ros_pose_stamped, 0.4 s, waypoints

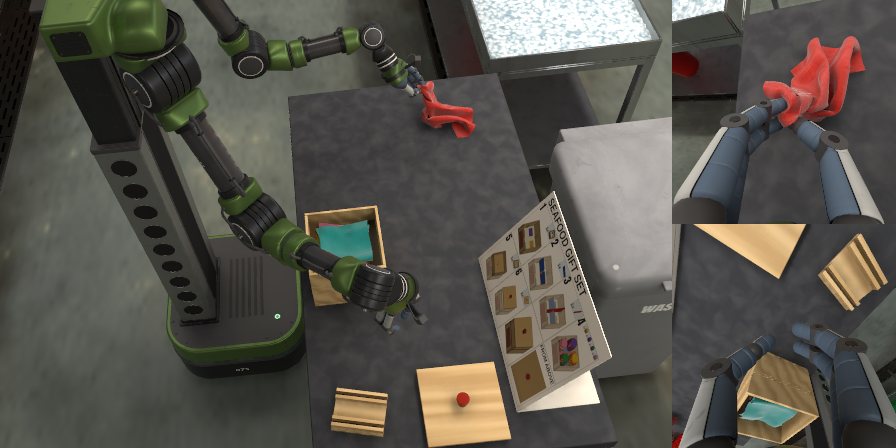R 507 -572 200, 0 0 -100, -82 -58 0, 19, tips 0 -18 145, 12 17 146, -12 17 147. L 676 233 106, 60 19 -78, -3 -96 -26, 0, tips 0 4 146, 12 -5 148, -12 -6 147. Base. Camera 404 -1271 1566, -1 58 -81, 99 -8 -7
right_pose: {position: {x: 0.5075, y: -0.5722, z: 0.1998}, orientation: {x: -0.888, y: 0.460, z: 0.001, w: 0.001}}
right_gripper: {position: 0.0186}
right_thumb: {thumb_x: 0.0000, thumb_y: -0.0183, thumb_z: 0.1451}
right_index: {index_x: 0.0115, index_y: 0.0173, index_z: 0.1465}
right_middle: {middle_x: -0.0115, middle_y: 0.0174, middle_z: 0.1468}
left_pose: {position: {x: 0.6758, y: 0.2332, z: 0.1061}, orientation: {x: -0.941, y: 0.057, z: -0.313, w: 0.120}}
left_gripper: {position: 0.0000}
left_thumb: {thumb_x: 0.0000, thumb_y: 0.0040, thumb_z: 0.1463}
left_index: {index_x: 0.0115, index_y: -0.0049, index_z: 0.1482}
left_middle: {middle_x: -0.0115, middle_y: -0.0059, middle_z: 0.1475}
base: {forward: 0.0000, left: 0.0000, turn_left: 0.000}

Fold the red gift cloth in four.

right_pose: {position: {x: 0.5077, y: -0.5720, z: 0.2003}, orientation: {x: -0.891, y: 0.455, z: 0.001, w: 0.002}}
right_gripper: {position: 0.0196}
right_thumb: {thumb_x: 0.0000, thumb_y: -0.0188, thumb_z: 0.1453}
right_index: {index_x: 0.0115, index_y: 0.0176, index_z: 0.1463}
right_middle: {middle_x: -0.0115, middle_y: 0.0180, middle_z: 0.1466}
left_pose: {position: {x: 0.6553, y: 0.2143, z: 0.1787}, orientation: {x: -0.943, y: 0.058, z: -0.307, w: 0.115}}
left_thumb: {thumb_x: 0.0000, thumb_y: -0.0118, thumb_z: 0.1380}
left_index: {index_x: 0.0115, index_y: 0.0094, index_z: 0.1415}
left_middle: {middle_x: -0.0115, middle_y: 0.0065, middle_z: 0.1417}
base: {forward: 0.0002, left: 0.0000, turn_left: 0.000}
